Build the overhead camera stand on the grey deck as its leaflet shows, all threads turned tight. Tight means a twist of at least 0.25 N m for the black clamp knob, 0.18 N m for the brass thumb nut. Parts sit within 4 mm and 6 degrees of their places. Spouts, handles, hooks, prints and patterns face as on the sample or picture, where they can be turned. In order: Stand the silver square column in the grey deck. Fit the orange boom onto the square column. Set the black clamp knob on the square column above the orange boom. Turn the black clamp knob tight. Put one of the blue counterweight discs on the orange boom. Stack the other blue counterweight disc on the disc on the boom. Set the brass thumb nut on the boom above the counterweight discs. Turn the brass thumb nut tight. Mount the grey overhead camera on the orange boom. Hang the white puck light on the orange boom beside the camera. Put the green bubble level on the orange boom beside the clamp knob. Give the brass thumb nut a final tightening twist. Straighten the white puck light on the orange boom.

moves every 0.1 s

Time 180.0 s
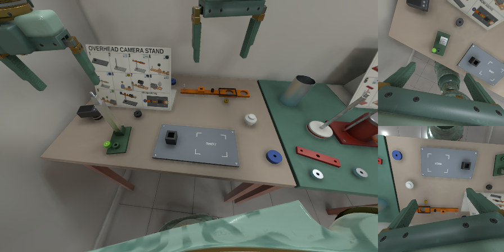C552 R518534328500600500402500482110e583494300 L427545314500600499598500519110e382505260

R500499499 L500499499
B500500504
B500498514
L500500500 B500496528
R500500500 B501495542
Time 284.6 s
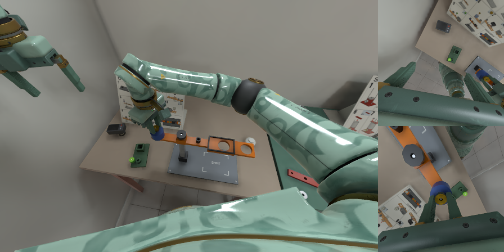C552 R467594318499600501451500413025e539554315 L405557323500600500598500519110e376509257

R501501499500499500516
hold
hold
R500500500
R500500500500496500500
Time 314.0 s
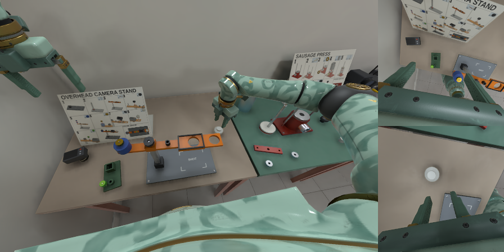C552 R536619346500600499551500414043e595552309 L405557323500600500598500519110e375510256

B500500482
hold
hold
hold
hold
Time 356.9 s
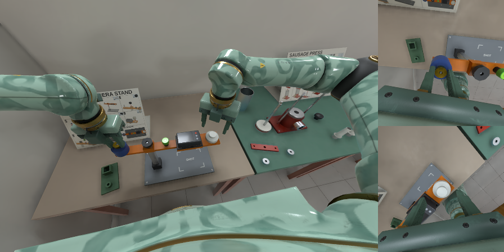C552 R521592318500600500591500458068e594539311 L437596301500600500600500506027e379516265

L500499500500500500497
L500499500
L500499500500500500497
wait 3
L499500499
L498500499500500499500
L497501499
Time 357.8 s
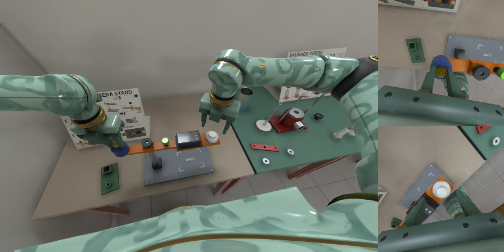C552 R521592318500600500591500458068e594539311 L436596301501600500600499506025e378516264

L497501499501500499500
L496502499501500499500
L496502499500500499500
L497502499
L497502499500500500500
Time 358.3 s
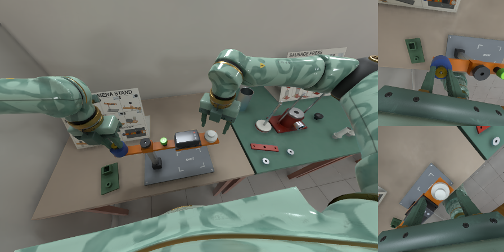C552 R521592318500600500591500458068e594539311 L435596301503600500600497506025e377518262

hold
L498501499500500500500
hold
hold
L500500500
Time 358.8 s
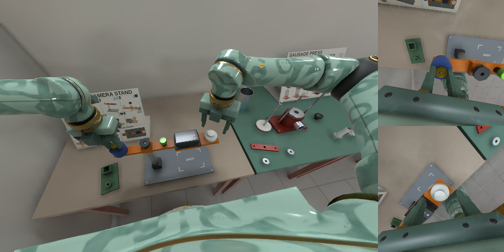C552 R521592318500600500591500458068e594539311 L435597300503600501600497506025e376518262

L501500500
L502499500
L502499500
L502499500
L501499500500500501500
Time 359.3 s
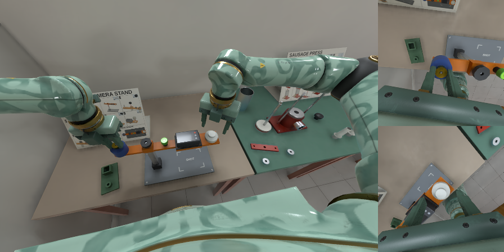C552 R521592318500600500591500458068e594539311 L436596301503600500600497506025e377517263

hold
L501499500
hold
hold
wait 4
L499500499
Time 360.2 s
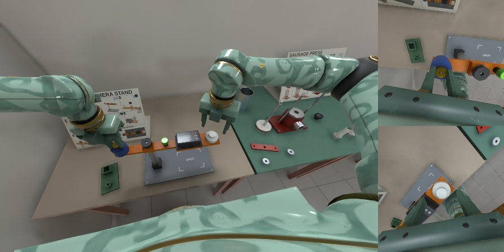C552 R521592318500600500591500458068e594539311 L436596301502600500600498506025e378517264

L499500498500499499500
L499500498500498499500
L499500498
L500500498500499500500
hold
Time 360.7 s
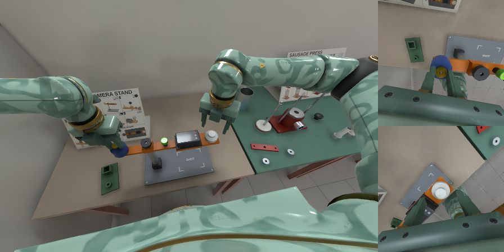C552 R521592318500600500591500458068e594539311 L436596300503600501600497509025e377517263

L501499499
hold
hold
L500499499500500501500
hold
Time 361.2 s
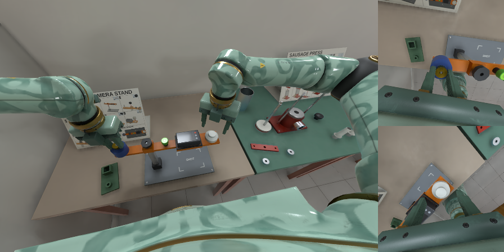C552 R521592318500600500591500458068e594539311 L436596300502600501600498509025e378517263

L500499500
hold
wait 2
L499500499
L498501499500500499500
L497501499
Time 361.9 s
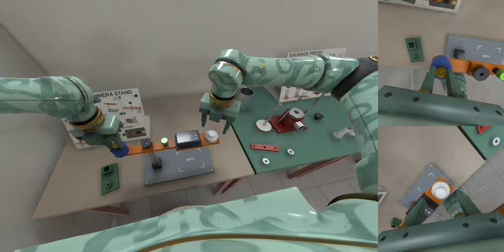C552 R521592318500600500591500458068e594538311 L436596300502600501600498509025e377517263

L497501499
L497501499
L497501499500500499500
hold
L498501498
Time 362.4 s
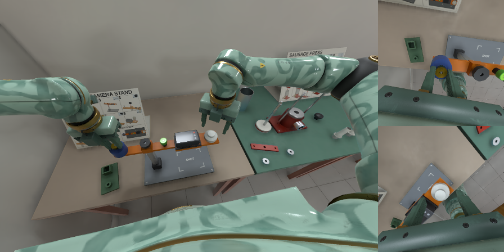C552 R521592318500600500591500458068e594539311 L435597300504600501600496509025e376518262

hold
L499500499
L500500499
L501499500
L501499500500500501500
L501499500
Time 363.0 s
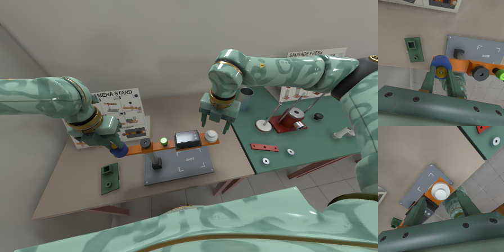C552 R521592318500600500591500458068e594539311 L436596300503600501600497509025e377517262

L501499499
hold
hold
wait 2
L500499499500501500518
hold
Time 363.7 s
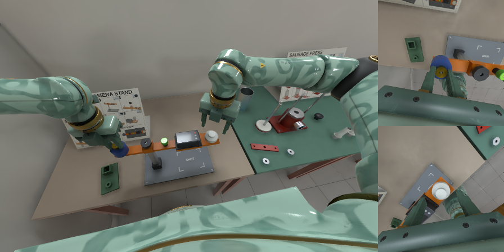C552 R521592318500600500591500458068e594539311 L436596300503600501600497509036e377517262

hold
hold
hold
hold
L500500500
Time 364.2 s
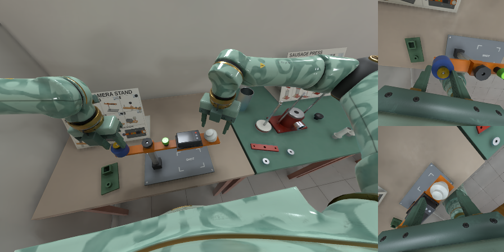C552 R521592318500600500591500458068e594539311 L436596300503600501600497508043e377517262

hold
hold
R500500499500501499500 L501498500
R500500499500504498500 L500491499
R499500500500507497500 L499482499
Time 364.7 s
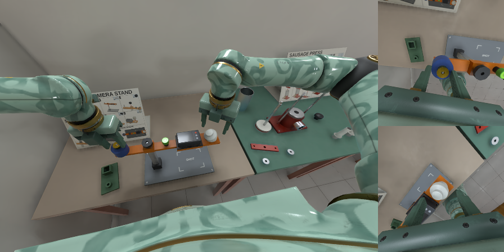C552 R521592317501600500590499456068e593538311 L436595300503600501600497508043e377516262

R499501500500513496500 L497473497
R498502499501518495500 L494467495
R497503499502521493500 L489463491
R497503499503523492500 L486464488
R497502500503524492500 L487471490
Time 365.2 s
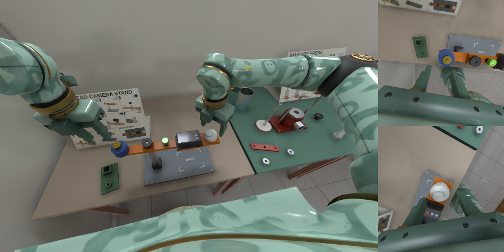C552 R520593317512599500570492429068e586539314 L432578297503600501600497508043e374509252

R497502500504524493500 L491480493499500501500
R497503500504524493500 L496490496
R498503500505523492500
R497502500506523492500 L500500500
R496502499506523493500
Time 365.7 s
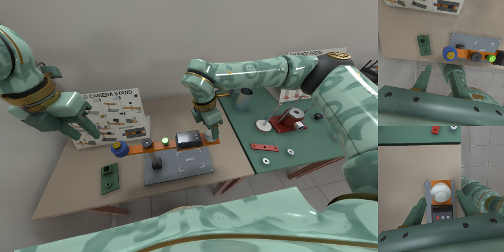C552 R518594317525597500531492405068e577539317 L429572295502600500600497508043e373507249

R497502499506521493500
R498502500506518494500
R499501500505513495500
R499500499504509497500e493495502
R499500499502505499500
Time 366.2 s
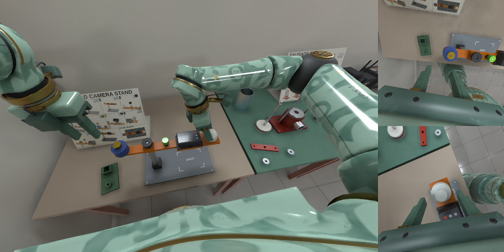C552 R517595317535594500501500400068e571538319 L429572295502600500600498508043e373507249

R500500500
hold
hold
R503508499500498500500
R506516499500497499500
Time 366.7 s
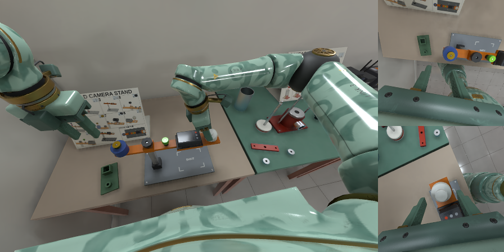C552 R518596317535594500500500400068e571538319 L429572295502600500600497508043e373507249

R507518499
R506515500
R503508500
hold
hold
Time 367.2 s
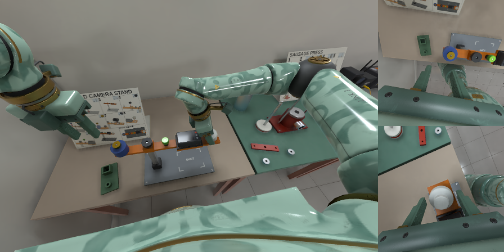C552 R520602317535594501502500400068e572542318 L429572295502600500600498508043e373507249

R500500499500500500496
hold
R500500500500500500496
R500499500
R500499499500500500496
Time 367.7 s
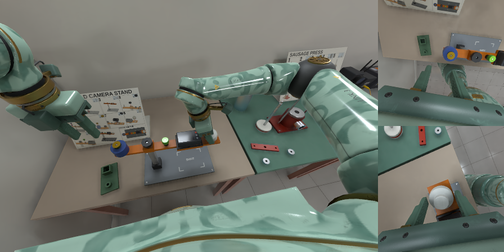C552 R520602317535593501502500400060e572542318 L429572295502600500600498508043e373507249

hold
R501500500500500500496
hold
R500500500500500500496
hold
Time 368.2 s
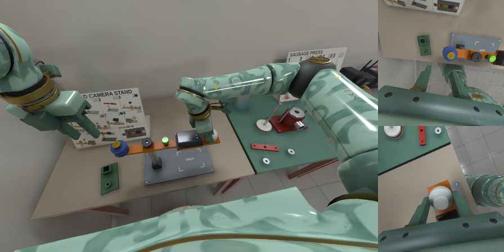C552 R520602317535593501502500400051e573542318 L429572295502600500600498508043e373507249

hold
hold
R500499499500500500496
hold
R500499500500500501500
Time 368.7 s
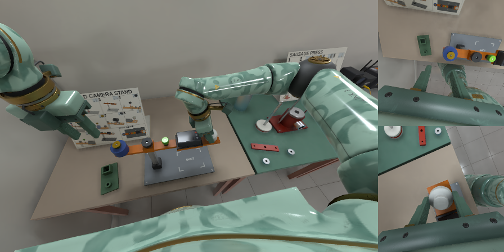C552 R520602317535593501502500400051e572542318 L429572295502600500600498508043e373507249

R500499500500500503500
R500499499500500505500
R500498499500500508500
R501498499500500510500
R501499499500500512500
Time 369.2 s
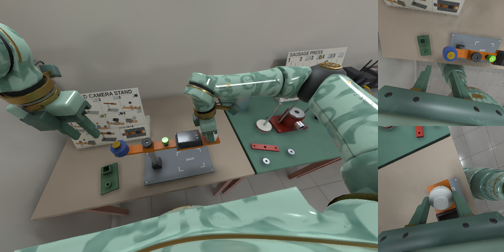C552 R520602317522597501502500400051e579544316 L429572295503600500600497508043e373507249

R501500499500500512500
R502500499500500512500
R501501499500500511500
R501502500499500510500
R501503500499500508500
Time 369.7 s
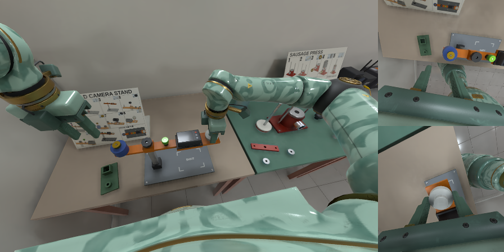C552 R521603317502600500502500400051e591551311 L429572295503600500600497508043e373507249

R501503499500500505500
R500503499501500503500
R500503500
R500502500
hold
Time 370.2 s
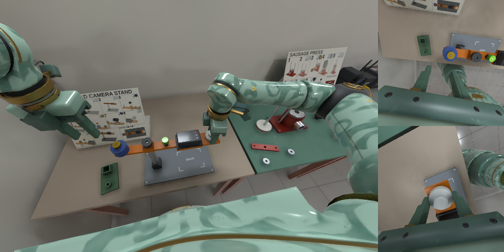C552 R521604317498600501502501400051e594553309 L429572295502600500600498508043e373507249

R500501499
hold
hold
R500499500500500500519
hold
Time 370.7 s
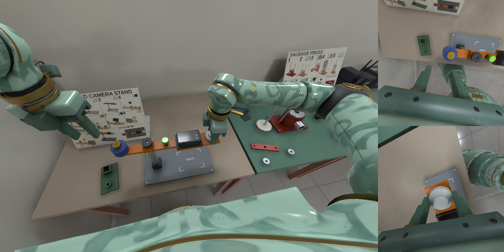C552 R521605317498600500502501400065e594553309 L429572295502600500600498508043e373507249

hold
hold
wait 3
R500492499
R500482499
R503471499
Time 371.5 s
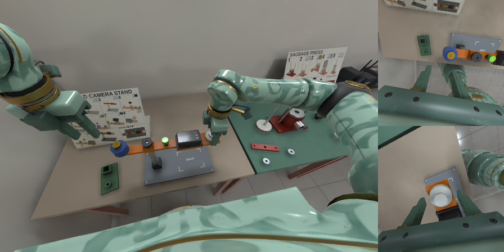C552 R521601317498600501502501400070e594551309 L429572295502600500600498508043e373507249

R506464499
R512459497
R518459495
R517467495
R512478496
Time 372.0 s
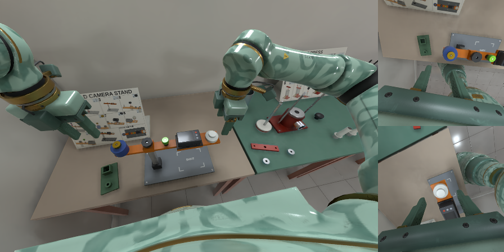C552 R527581315498600501502501400070e600540308 L429572295502600500600498508043e373507249

R506488498
hold
hold
hold
R501500500
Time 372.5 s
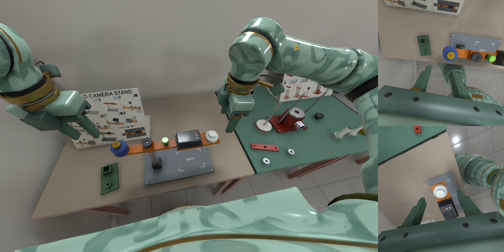C552 R529578315498600500502501400070e601538307 L429572295502600500600498508043e373507249

hold
hold
hold
hold
hold
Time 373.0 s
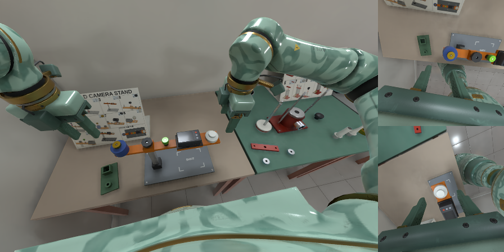C552 R529578315498600500502500400070e601538307 L429572295502600500600498508043e373507249

hold
hold
hold
hold
hold
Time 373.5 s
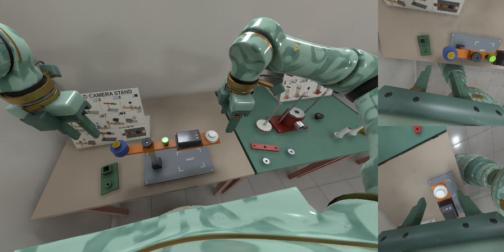C552 R529578315498600500502501400070e601538307 L429572295502600500600498508043e373507249

done
